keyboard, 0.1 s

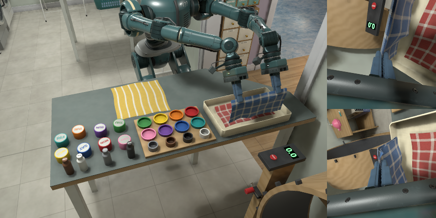R 280 663 785, 17 78 -60, -24 63 74, 3. L 447 666 838, 18 78 -60, -23 62 75, 3. Base. Camera 822, -2 67 74, 100 2 0

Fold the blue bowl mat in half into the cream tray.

R> x3 L> x3
